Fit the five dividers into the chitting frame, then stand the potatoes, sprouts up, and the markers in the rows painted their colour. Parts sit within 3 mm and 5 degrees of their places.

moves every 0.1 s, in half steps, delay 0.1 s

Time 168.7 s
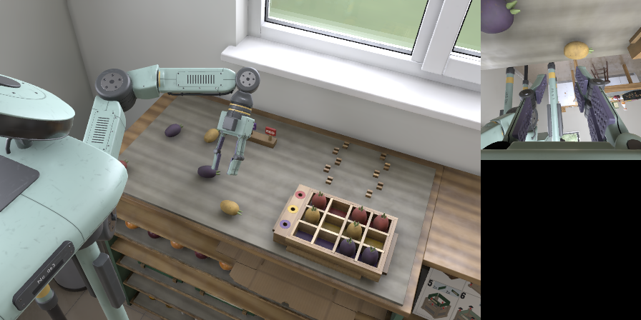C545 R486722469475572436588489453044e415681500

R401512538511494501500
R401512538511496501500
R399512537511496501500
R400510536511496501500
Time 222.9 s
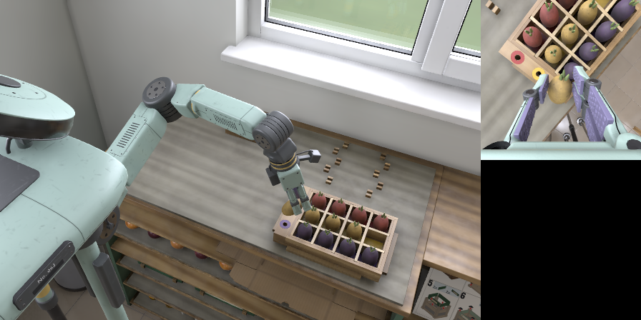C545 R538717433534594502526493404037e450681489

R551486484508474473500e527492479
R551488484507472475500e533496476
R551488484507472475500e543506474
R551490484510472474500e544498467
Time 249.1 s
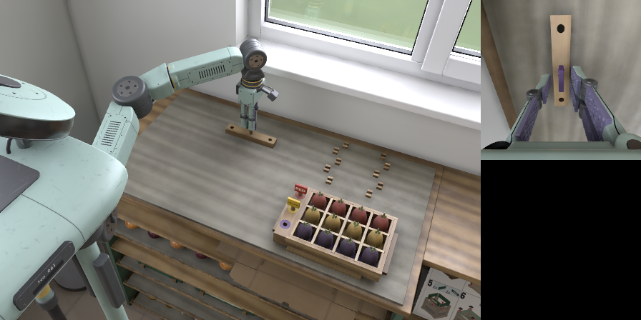C545 R508733530499600500455500411030e425687500

hold
hold
hold
R500500500500500500470
hold
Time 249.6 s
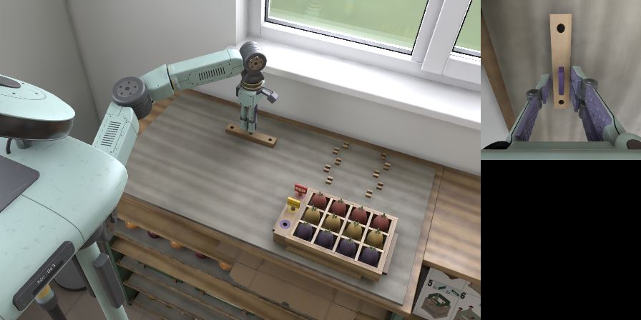C545 R508734530500600500455500411030e424688501

hold
hold
hold
hold
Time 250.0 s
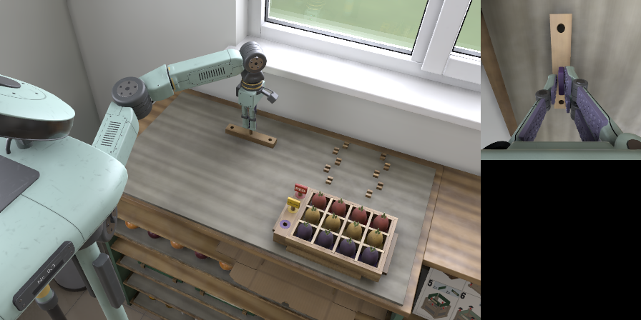C545 R508734530500600500455500411008e424688501

hold
hold
hold
hold
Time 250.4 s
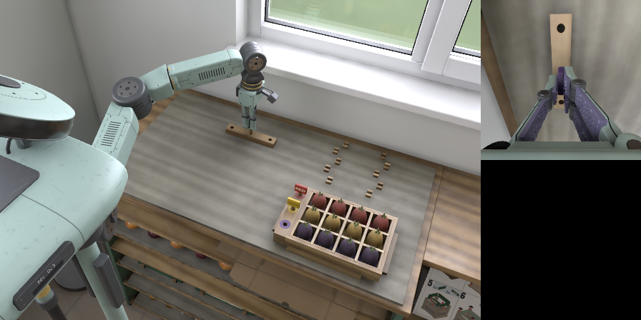C545 R508734530500600500455500411007e424688501

R500488500
R500470500
R504458486
R509460462
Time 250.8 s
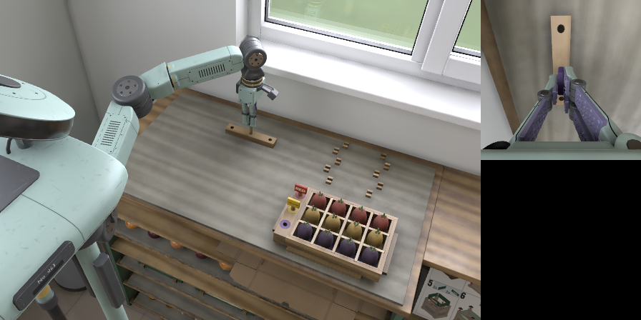C545 R508730530500600500455500411007e425687500

R515468434
R520480408
R524488394
R523490392
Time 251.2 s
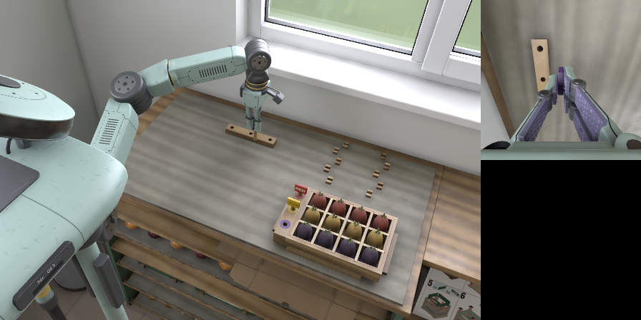C545 R512724513500600501455501411007e425682499

R523490392
R526488391
R526488391
R525488388
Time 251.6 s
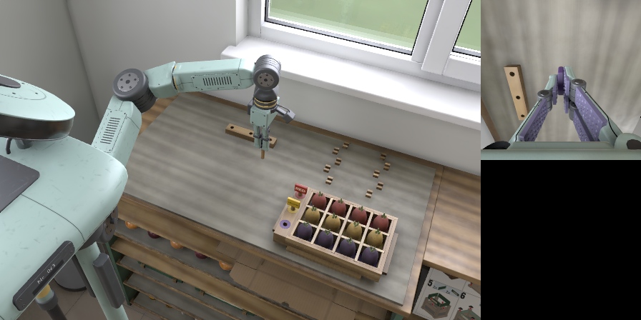C545 R517721489500600501455501411007e428679497

R525490393
R526490391
R525490393
R524488390
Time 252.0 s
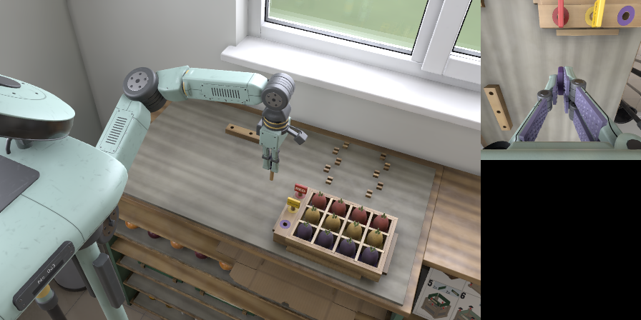C545 R523719465499600501455500411007e437675492

R523488392e560502475
R524490390e570516473
R523502403e562510471
R517516424
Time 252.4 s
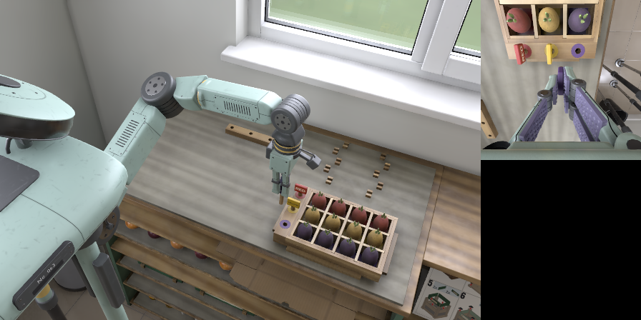C545 R528717441499600501455500411007e450674486

R512528450
R506534478
R501528494
R500512500
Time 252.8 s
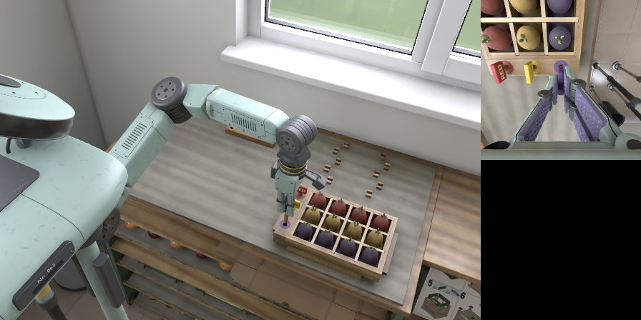C545 R530723432499600501455500411007e457676482

hold
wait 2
R500502500
R500506500
R500508500
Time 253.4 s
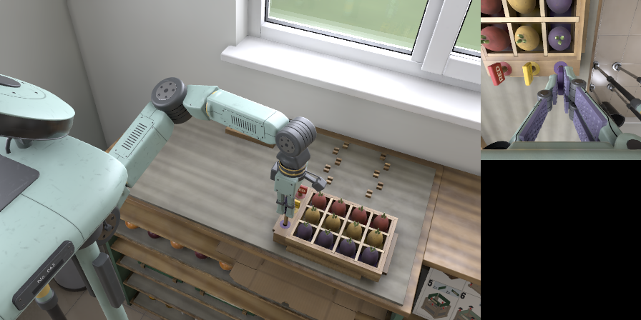C545 R530724432500600500455500411007e457677483

R499508502
R499510502
R500510500
R502506501
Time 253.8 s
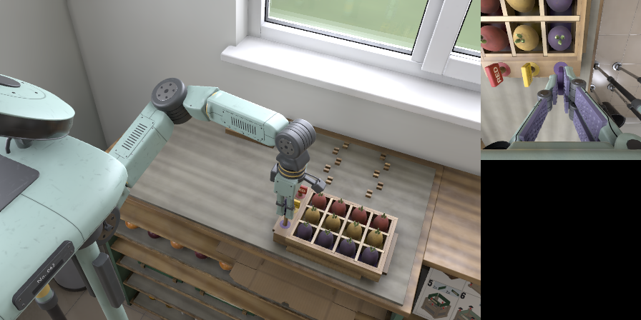C545 R530726432500600500455500411007e457677483

hold
R500500500
hold
R500502500
R500510500
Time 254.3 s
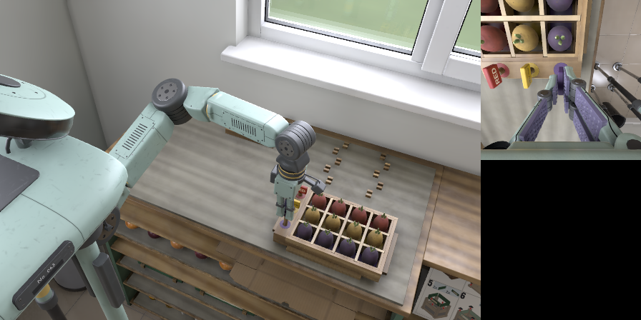C545 R530726432500600500455500411007e457678484

R500522500
R500526500
R500522500
R500516500
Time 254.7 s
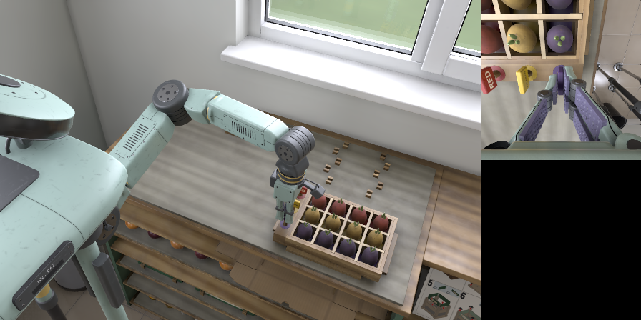C545 R530731432500600500455500411007e457679484

R500510500
hold
hold
R500506500499500502523
hold
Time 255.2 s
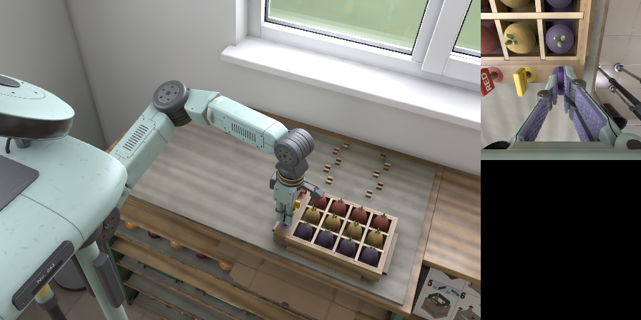C545 R530732432500600500455500411007e457680485

hold
hold
hold
R502498501
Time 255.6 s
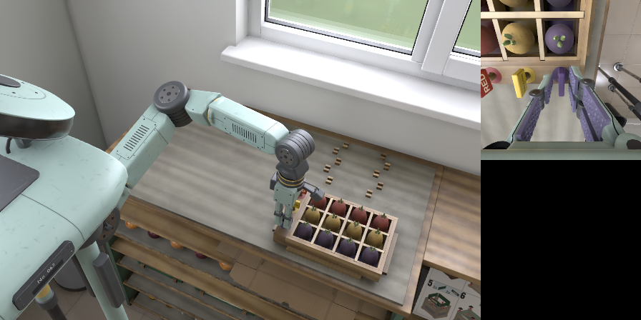C545 R530733432499600500455500411029e457680485

R502488501
R500470500
R502456496
R506446492
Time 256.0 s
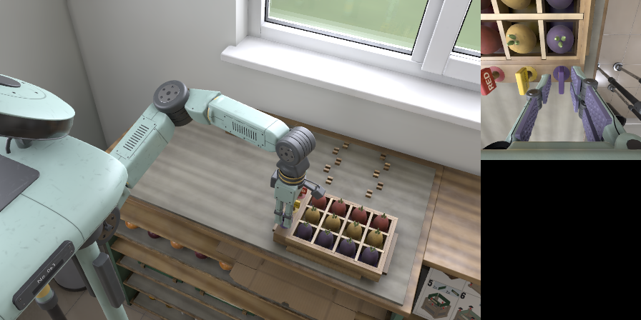C545 R530730433499600500455500411030e457679484

R517448477
R532460460
R547468445
R553472436
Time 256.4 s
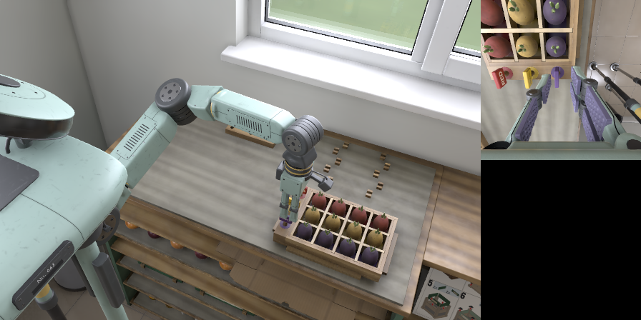C545 R534719428499600500455499411030e461674478

R546478444
R530486463
R518492480
R508498493
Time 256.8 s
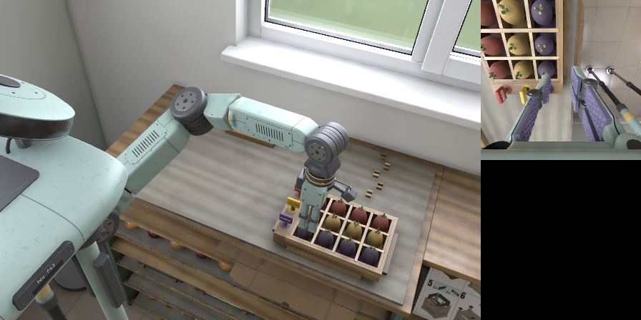C545 R543714416498600500455499411030e472673466

hold
hold
hold
hold
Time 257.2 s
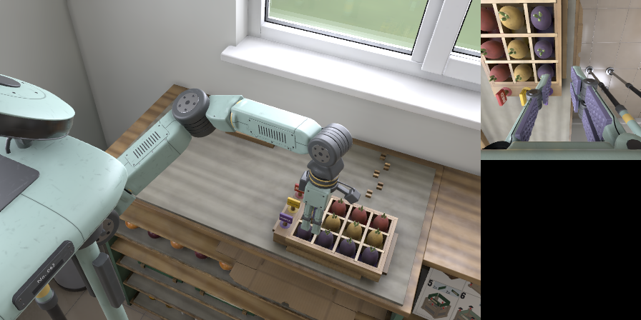C545 R544714415499600500455500411030e473672465

hold
hold
hold
hold
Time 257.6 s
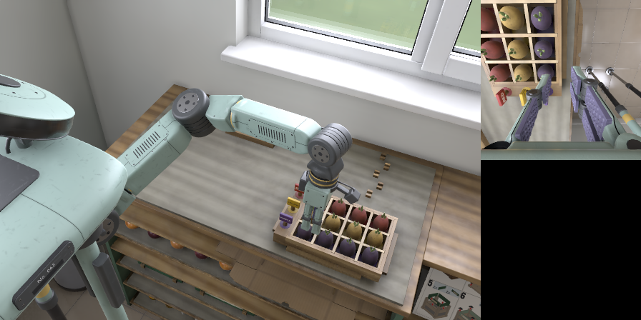C545 R544714415499600500455500411030e473672465

hold
hold
hold
hold
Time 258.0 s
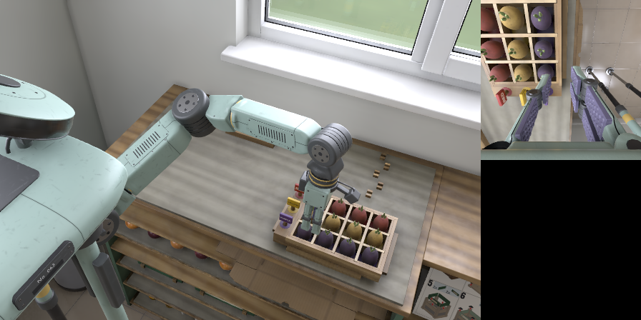C545 R544714415499600500455500411030e473672465

done
